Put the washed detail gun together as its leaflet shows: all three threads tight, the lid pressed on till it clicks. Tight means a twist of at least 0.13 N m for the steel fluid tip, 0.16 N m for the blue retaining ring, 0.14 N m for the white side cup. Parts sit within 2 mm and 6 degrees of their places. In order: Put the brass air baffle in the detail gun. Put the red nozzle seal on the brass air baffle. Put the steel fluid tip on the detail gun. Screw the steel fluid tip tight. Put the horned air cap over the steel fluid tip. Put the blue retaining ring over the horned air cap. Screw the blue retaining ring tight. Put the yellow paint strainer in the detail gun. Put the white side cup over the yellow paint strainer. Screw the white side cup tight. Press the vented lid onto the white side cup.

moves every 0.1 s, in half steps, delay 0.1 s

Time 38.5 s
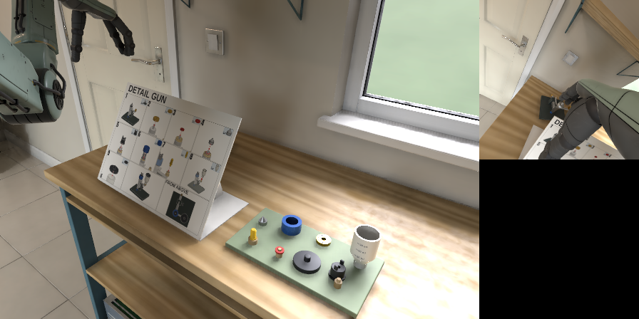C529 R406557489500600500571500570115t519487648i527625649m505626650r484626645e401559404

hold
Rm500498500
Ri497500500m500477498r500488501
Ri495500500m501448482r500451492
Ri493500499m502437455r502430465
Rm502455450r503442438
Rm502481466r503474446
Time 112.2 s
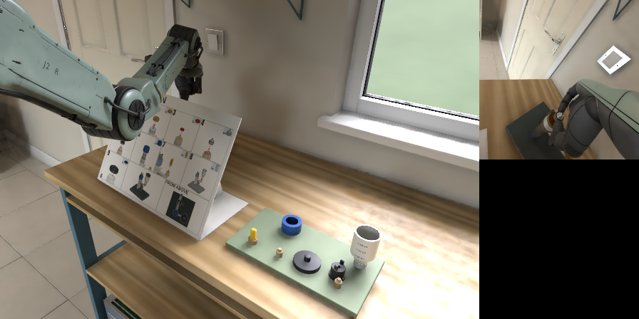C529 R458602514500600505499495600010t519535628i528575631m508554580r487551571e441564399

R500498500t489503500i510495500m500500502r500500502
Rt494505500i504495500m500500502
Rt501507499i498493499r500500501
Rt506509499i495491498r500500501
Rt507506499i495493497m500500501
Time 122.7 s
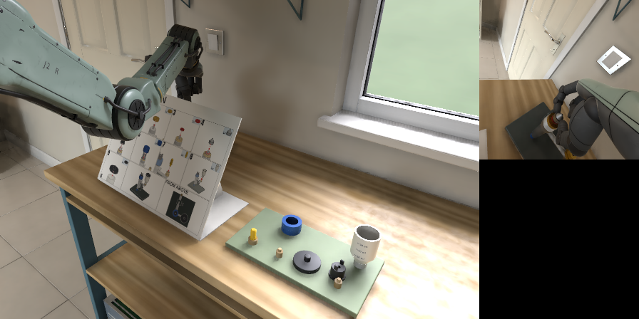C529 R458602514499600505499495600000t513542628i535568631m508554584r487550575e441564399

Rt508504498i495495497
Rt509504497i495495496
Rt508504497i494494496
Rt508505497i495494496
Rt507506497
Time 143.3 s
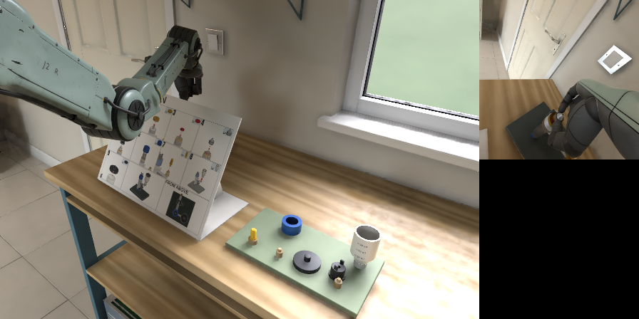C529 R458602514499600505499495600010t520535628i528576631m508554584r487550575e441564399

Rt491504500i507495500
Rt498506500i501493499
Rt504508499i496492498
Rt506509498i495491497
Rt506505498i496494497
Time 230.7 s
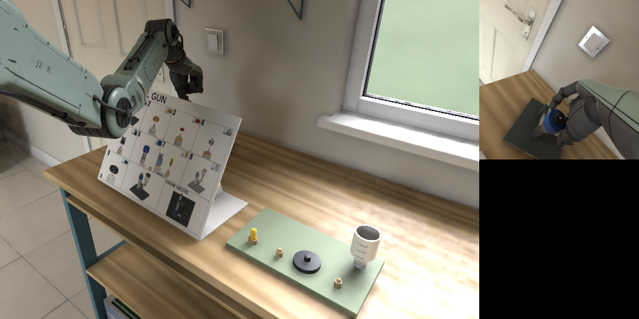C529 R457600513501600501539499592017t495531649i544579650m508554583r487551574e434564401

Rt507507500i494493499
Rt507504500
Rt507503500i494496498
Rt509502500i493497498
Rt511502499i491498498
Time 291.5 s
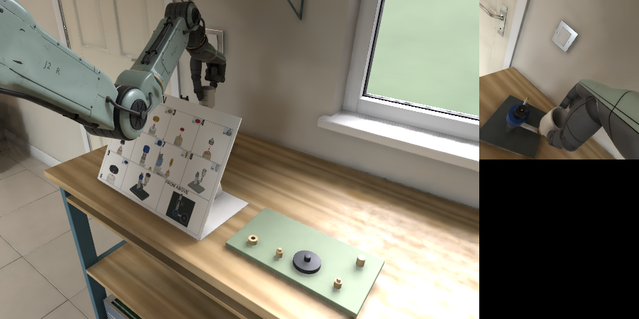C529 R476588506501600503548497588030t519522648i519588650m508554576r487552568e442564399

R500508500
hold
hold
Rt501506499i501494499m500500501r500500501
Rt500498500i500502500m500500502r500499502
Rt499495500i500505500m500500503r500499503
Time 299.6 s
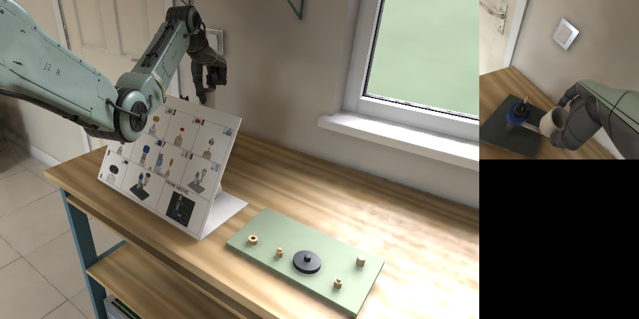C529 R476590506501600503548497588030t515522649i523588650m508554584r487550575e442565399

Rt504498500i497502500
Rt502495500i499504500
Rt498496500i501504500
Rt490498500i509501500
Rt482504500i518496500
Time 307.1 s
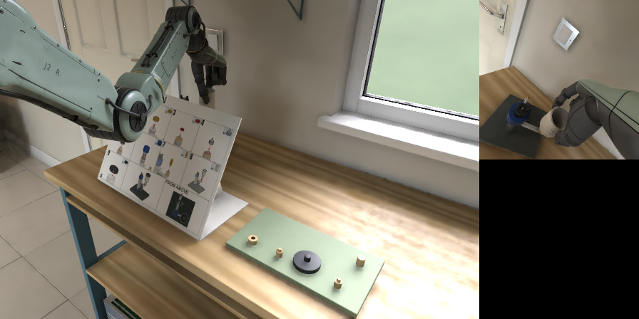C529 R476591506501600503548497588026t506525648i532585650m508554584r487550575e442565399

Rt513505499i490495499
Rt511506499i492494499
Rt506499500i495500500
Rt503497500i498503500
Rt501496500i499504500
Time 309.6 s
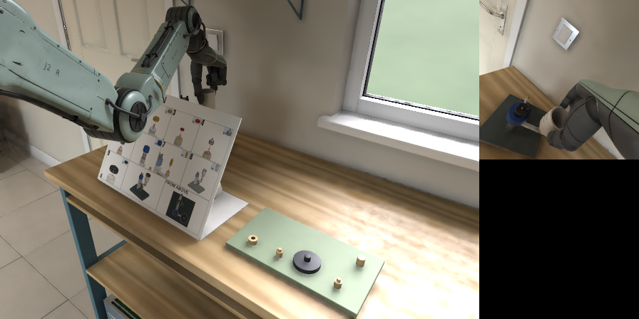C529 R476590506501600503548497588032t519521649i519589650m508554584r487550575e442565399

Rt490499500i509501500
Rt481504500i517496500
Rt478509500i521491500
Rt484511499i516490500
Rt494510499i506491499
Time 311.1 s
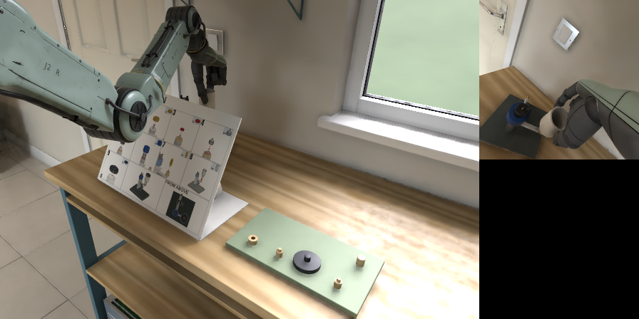C529 R476591506501600503548497588028t510523649i527587650m508554584r487550575e442565399

Rt511506499i493494499
Rt505499500i495501500
Rt503497500i498504500
Rt501496500i500504500
Rt495498500i506502500
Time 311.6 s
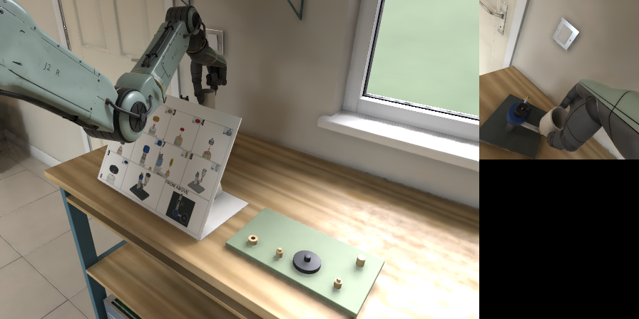C529 R476590506501600503548497588034t519519649i519591650m508554584r487550575e442565399

R500502500t485501500i515498500
Rt478507500i521493500
Rt480510499i519490500
Rt490511499i510491499
Rt500510500i501491499
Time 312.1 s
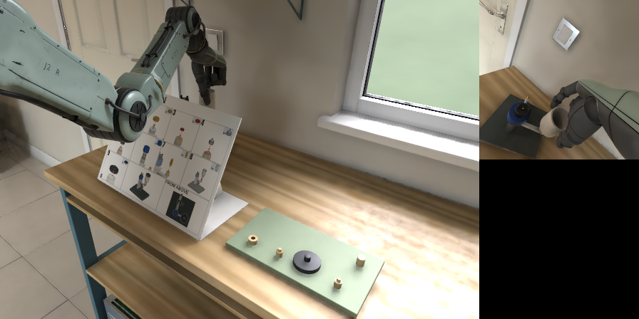C529 R476591506501600503548497588024t494525648i544583650m508554584r487550575e442565399

Rt505509501i495491499
Rt507506501
Ri495495499
Rt508503500i494496499
Rt510502500i492497499
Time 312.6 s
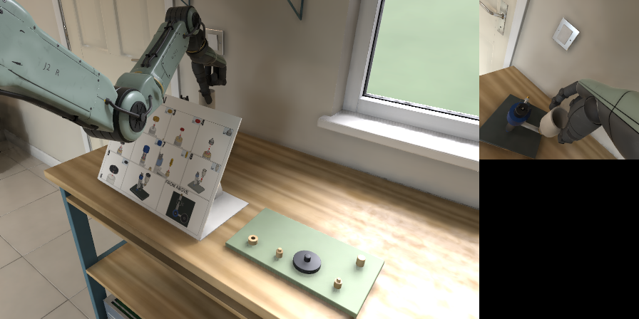C529 R476591506501600503548497588017t496531649i542579650m508554584r487550575e442565399

Rt512501500i490498499
Rt513502499i489498498
Rt514503499i489497498
Rt514505499i490495499
Rt512506499i491494499
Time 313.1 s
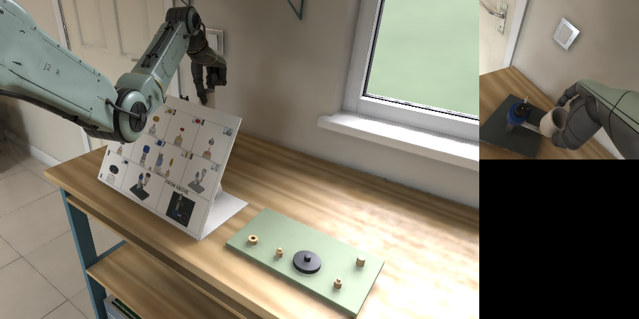C529 R476591506501600503548497588029t513523649i525587650m508554584r487550575e442565399

Rt507500500i494500500
Rt503498500i497502500
Rt501496500i499504500
Rt498497500i503503500
Rt489499500i511501500
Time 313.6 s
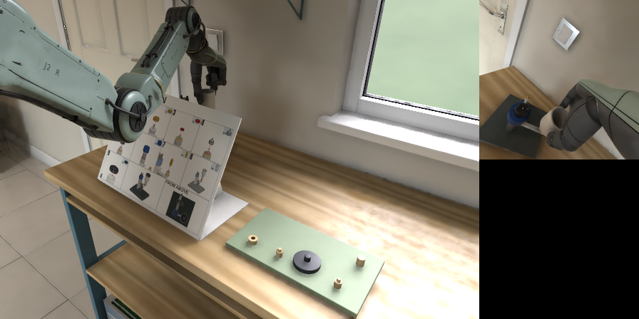C529 R476591506501600503548497588034t519519649i519591650m508554584r487550575e442565399

Rt480505500i519495500
Rt478510500i521491500
Rt486511499i514490499
Rt496510500i504491499
Rt503509500i497491499
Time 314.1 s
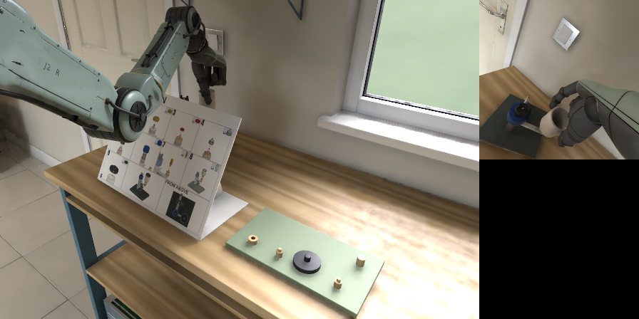C529 R476591506501600503548497588021t494528648i545582650m508554584r487550575e442565399

Rt506509500i495492499
Rt506505500i495494499
Rt507503500i494496499
Rt509502500i493497499
Rt511501500i492498499
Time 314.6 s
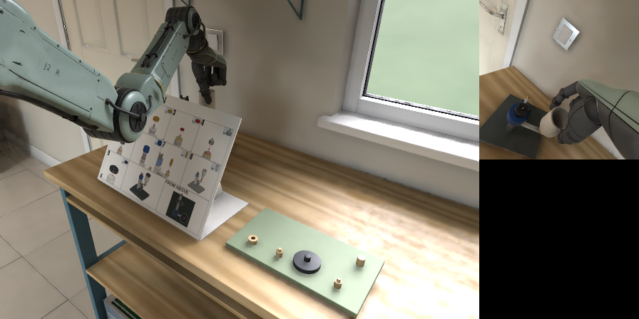C529 R476591506501600503548497588019t498529648i540581650m508554584r487550575e442565399

Rt513501500i490498499
Rt514502500i489498499
Rt514504499i489496498
Rt512505499i490495499
Rt510506499i493494499
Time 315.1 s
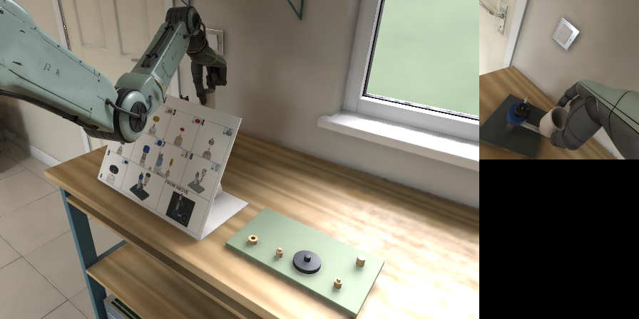C529 R476591506501600503548497588029t513523649i525587650m508554584r487550575e442565399

Rt505499500i496501500
Rt502496500i499504500
Rt500496500i501505500
Rt493498500i508502500
Rt483503500i516497500
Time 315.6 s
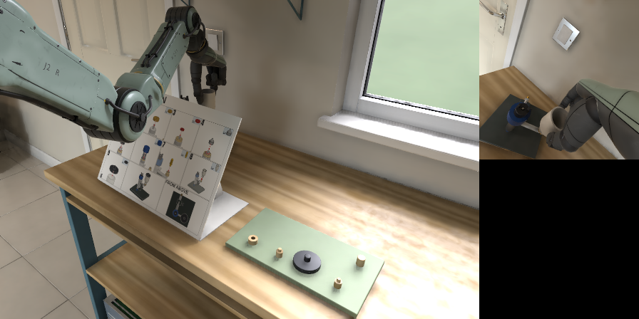C529 R476591506501600503548497588036t517518649i522592650m508554584r487550575e442565399

Rt478508500i521492500
Rt481510499i517490500
Rt492510499i508491499
Rt501510500i499491499
Rt506510501i495491499
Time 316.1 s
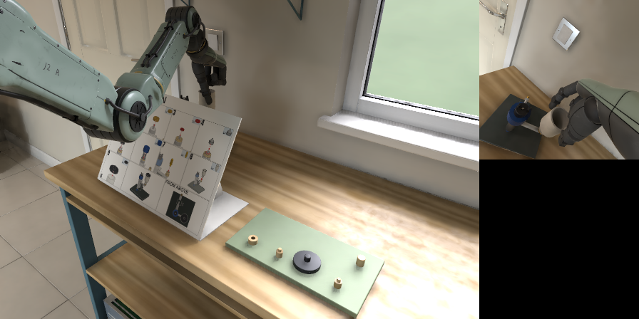C529 R476591506501600503548497588019t494529648i544580650m508554584r487550575e442565399

Rt507506501
Rt507504500i495495499
Rt509503500i494496499
Rt510502500i492498499
Rt512501500i490498499
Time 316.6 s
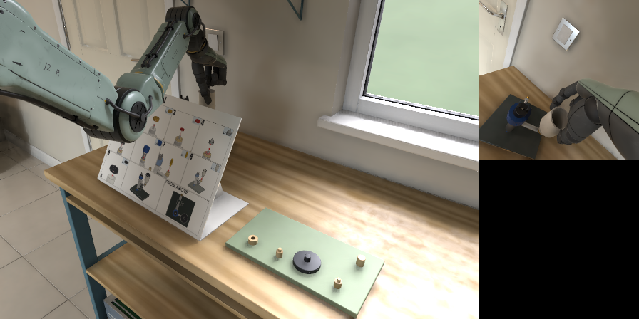C529 R476591506501600503548497588020t500529649i539581650m508554584r487550575e442565399

Rt514502499i489498498
Rt514503499i489497498
Rt513505499i490495498
Rt511506499i492494499
Rt506500500i494501500
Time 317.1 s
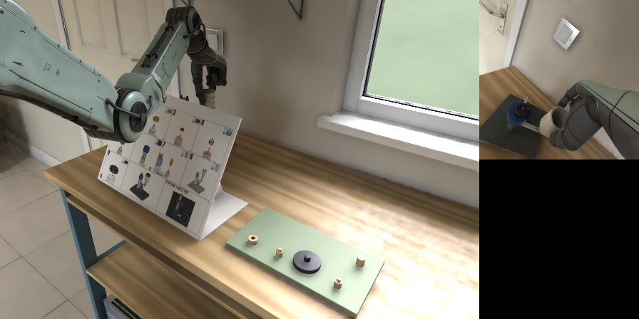C529 R476591506501600503548497588030t516522649i522588650m508554584r487550575e442565399

Rt503497500i497503500
Rt502496500i500504500
R500500500t497497500i505503500
Rt487501500i513500500
Rt479506500i520494500
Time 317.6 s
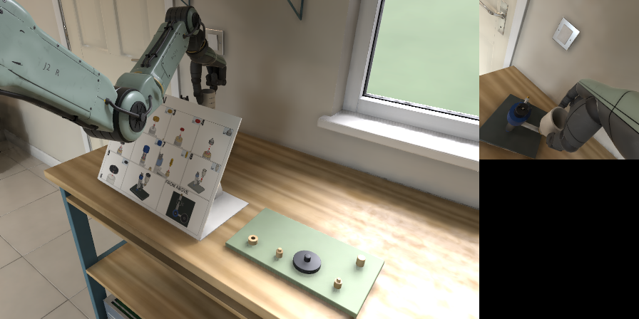C529 R476591506501600503548497588036t517518649i523592650m508554584r487550575e442565399

Rt479510499i520490500
Rt488511499i512490499
Rt497510500i502491499
Rt504509500i496491499
Rt506508500i495492499
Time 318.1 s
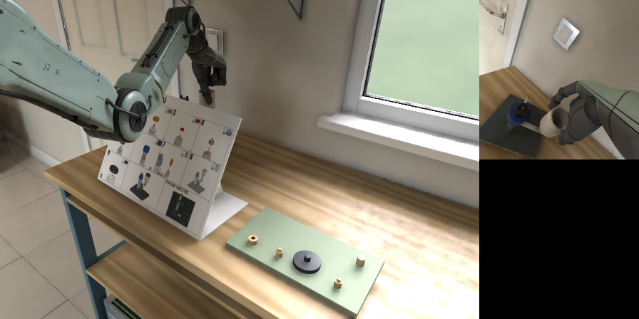C529 R476591506501600503548497588017t494531648i544579649m508554584r487550575e442565399

Rt506505500i495495499
Rt507503501i494496499
Rt510502501i493497499
Rt512501500i491498499
Rt513501500i489498499
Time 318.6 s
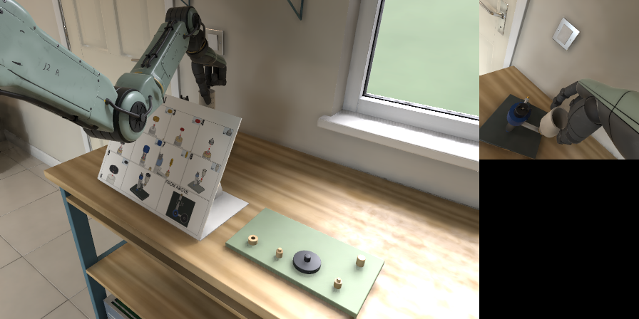C529 R476591506501600503548497588022t501528649i537583650m508554584r487550575e442565399

Rt514502499i488497498
Rt514504499i489496499
Rt512506499i491494499
Rt510507499
Rt504498500i497502500
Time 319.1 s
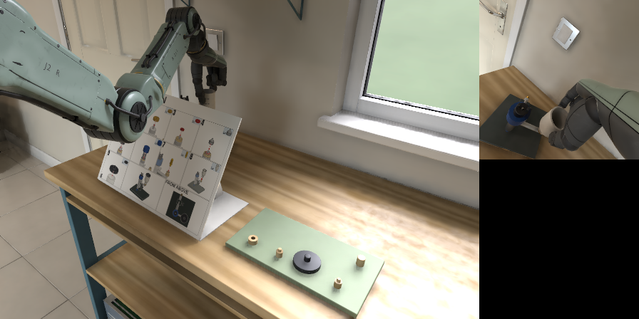C529 R476591506501600503548497588030t516522649i521588650m508554584r487550575e442565399

Rt502496500i499504500
Rt499496500i502504500
Rt491499500i509501500
Rt482504500i518496500
Rt478509500i521491500
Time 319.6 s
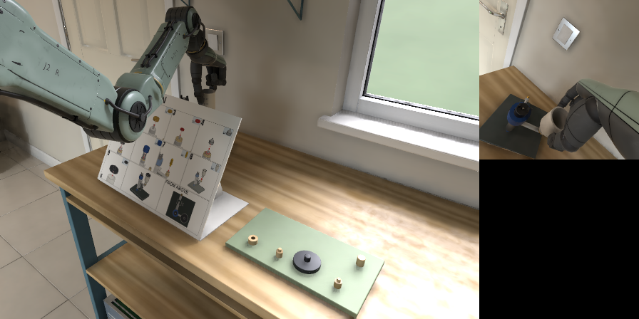C529 R476591506501600503548497588035t513518649i526591650m508554584r487550575e442565399

Rt484511499i516490499
Rt494510499i506491499
Rt502510500i498492499
Rt506509500i495492499
Rt506505501
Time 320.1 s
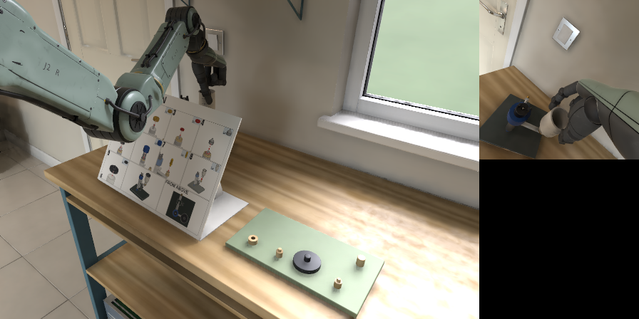C529 R476591506501600503548497588016t495532648i543579650m508554584r487550575e442565399

Rt507504500i495495499
Rt509502500i493497499
Rt511501500i491498499
Rt512501500i489498499
Rt514502500i489498499
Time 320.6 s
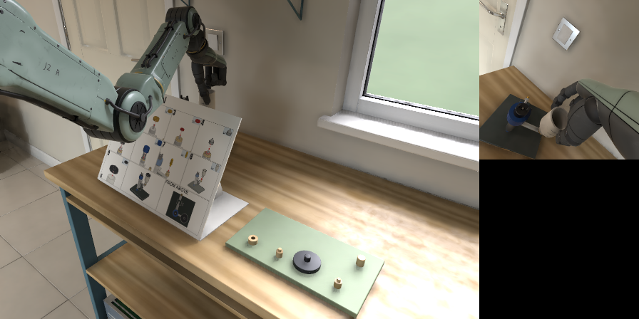C529 R476591506501600503548497588024t503526649i535584650m508554584r487550575e442565399

Rt514504499i489496498
Rt513505499i490495499
Rt510506499i492494499
Rt505499500i496501500
Rt502496500i499504500
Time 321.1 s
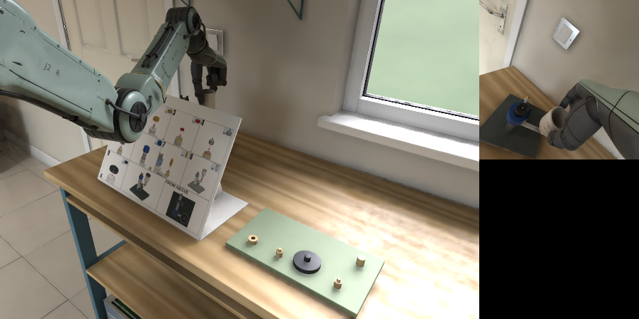C529 R476591506501600503548497588030t518522649i520588650m508554584r487550575e442565399

Ri500504500
Rt494497500i505502500
Rt485501500i515498500
Rt478507500i521493500
Rt480511499i519490500
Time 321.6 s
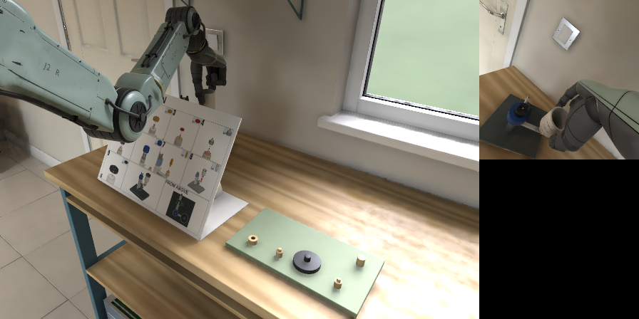C529 R476591506501600503548497588033t504520649i535589650m508554584r487550575e442565399

Rt490511499i510491499
Rt500510500i501491499
Rt505509500i495491499
Rt507506500
Ri495495499
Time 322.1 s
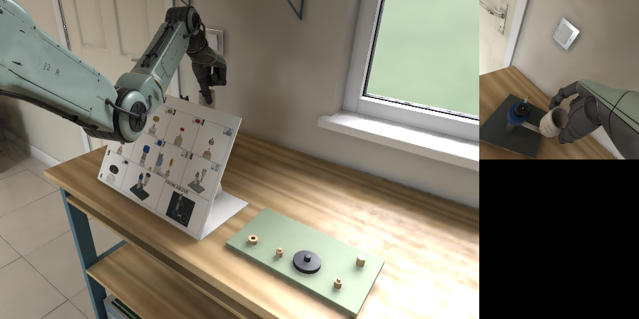C529 R476591506501600503548497588015t495532648i543578650m508554584r487550575e442565399

Rt508503501i494496499
Rt509502500i492498498
Rt512501500i491498499
Rt513501499i489498498
Rt514502500i489497499
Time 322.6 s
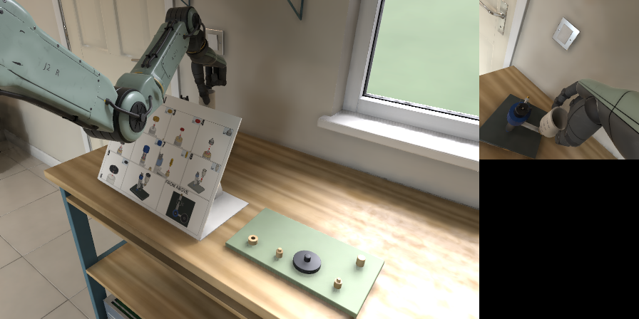C529 R476591506501600503548497588025t505525648i533585650m508554584r487550575e442565399

R499500498t513504499i489496499
Rt512506499i492495499
Rt507500500i494500500
Rt504498500i497502500
Rt502496500i499504500
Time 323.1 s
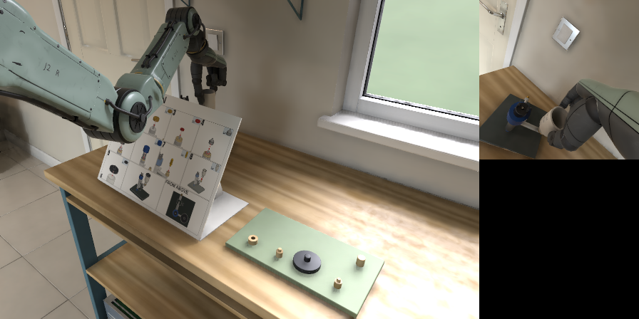C529 R476591506501600503548497588031t518521649i520589650m508554584r487550575e442565398

Rt498496500i503503500
Rt488499500i511500500
Rt480505500i519495500
Rt478510500i521491500
Rt486511499i514490499
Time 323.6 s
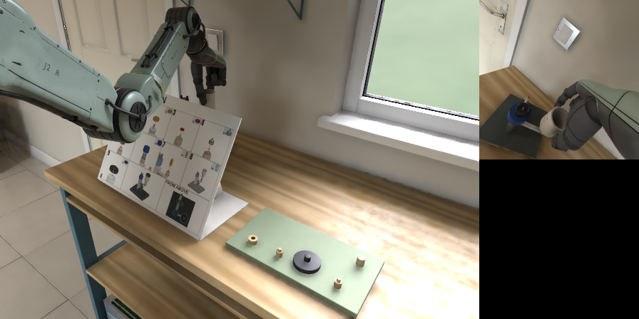C529 R476591506501600503548497588032t503521649i535588650m508554584r487550575e442565399

Rt496510500i504491499
Rt504509500i497491499
Rt506509500i495492499
Rt506505500i495494499
Rt507503501i494496499
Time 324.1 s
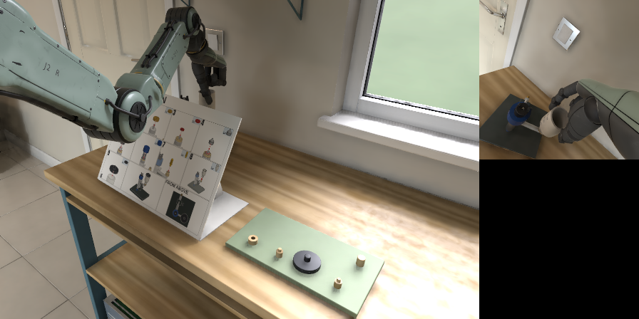C529 R476591506501600503548497588015t496532648i543579650m508554584r487550575e442565399

Rt509502501i493497499
Rt511501500i491498499
Rt513501499i490498498
Rt514502499i489497498
Rt514503499i489496499
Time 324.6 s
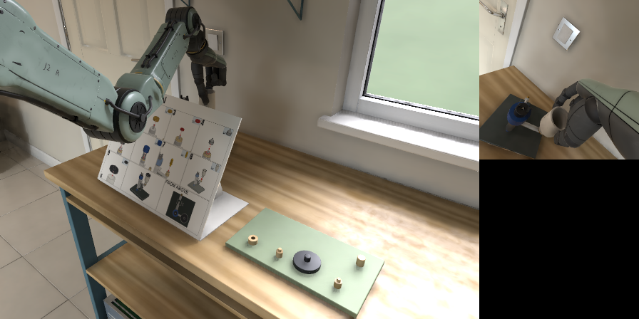C529 R476591506501600503548497588027t507524648i531586650m508554584r487550575e442565398

Rt512505499i490495499
Rt510507499i493494499
Rt504499500i496501500
Rt502496500i499504500
Rt500496500i501504500
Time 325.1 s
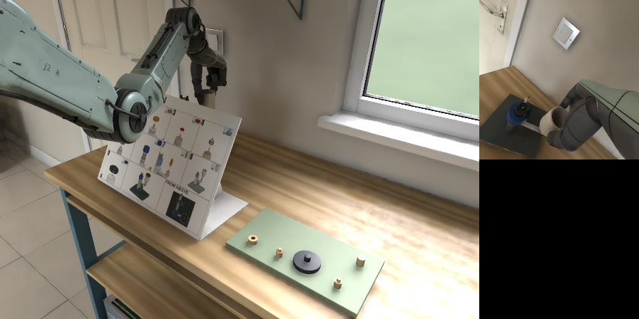C529 R476591506501600503548497588032t518521649i519589650m508554584r487550575e442565398

Rt493498500i508502500
Rt483502500i516497500
Rt478508500i521492500
Rt482511499i518490500
Rt492511499i508491499
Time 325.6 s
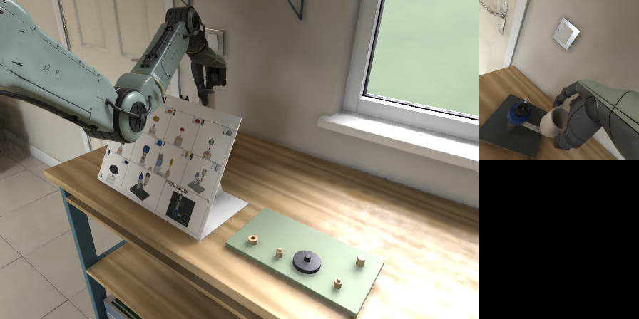C529 R476591506501600503548497588026t496524649i543585650m508554584r487550575e442565399

Rt501510500i499491499
Rt506509501i495491499
Rt507505501i495493499
Ri495495499
Rt508502500i493496499
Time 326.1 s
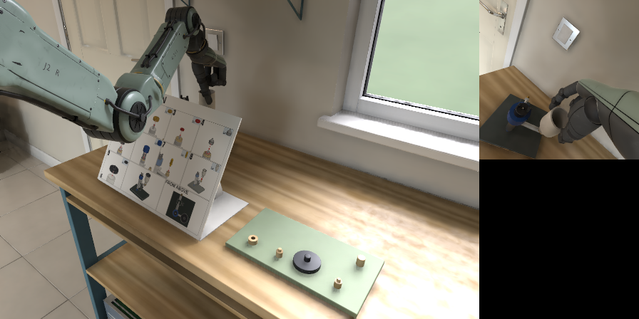C529 R476591506501600503548497588016t496532649i543579650m508554584r487550575e442565399

Rt510501500i491497499
Rt513501500i490498499
Rt514502499i489497498
Rt514503499i489496498
Rt513505499i490495498
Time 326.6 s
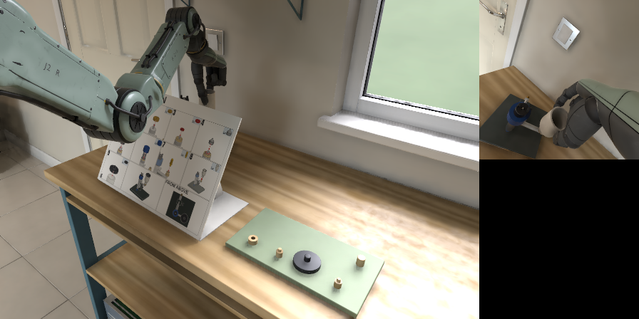C529 R476591506501600503548497588028t510524649i528587650m508554584r487550575e442565398

Rt511506499i492494499
Rt506499500i495500500
Rt503497500i498503500
Rt501495500i500504500
R500500500t496497500i504503500
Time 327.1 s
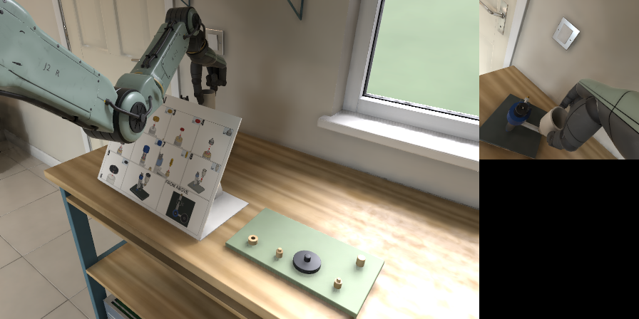C529 R476591506501600503548497588033t519520649i519590650m508554584r487550575e442565398

Rt487500500i513499500
Rt479506500i520494500
Rt479510500i520490500
Rt488511499i512490499
Rt497510500i502491499
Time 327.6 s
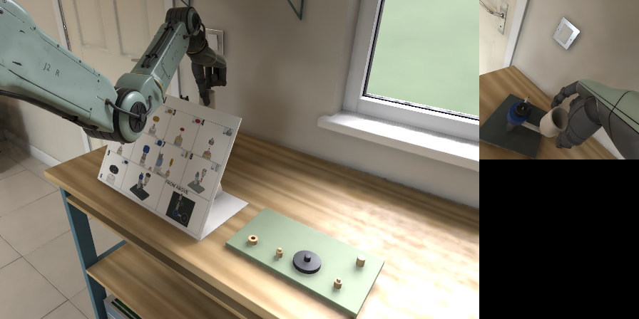C529 R476591506501600503548497588026t495524649i543584650m508554584r487550575e442565399

Rt504510500i496491499
Rt506509500i495492499
Rt507505500i495494499
Rt507503500i494496499
Rt509501500i492497499
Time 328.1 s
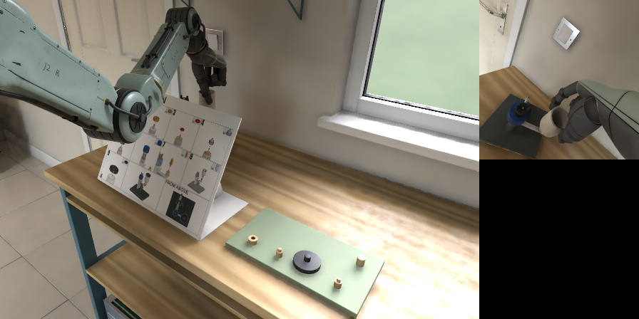C529 R476591506501600503548497588016t497531648i542579650m508554584r487550575e442565398

Rt511501500i491498499
Rt513501500i490498499
Rt514502499i489497498
Rt514504499i489496498
Rt512505499i491495499
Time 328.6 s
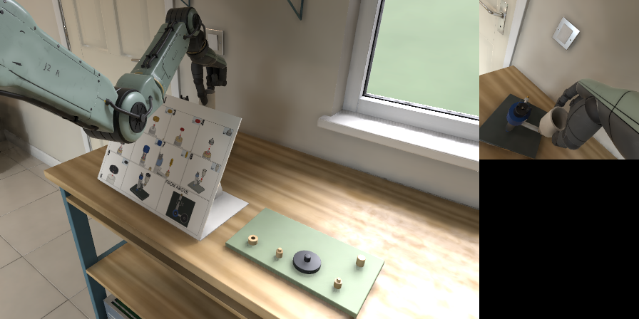C529 R476591506501600503548497588028t510524648i528587650m508554584r487550575e442565398

Rt509507499i494494499
Rt504498500i497502500
Rt502495500i499504500
Rt499496500i502504500
Rt490498500i509501500
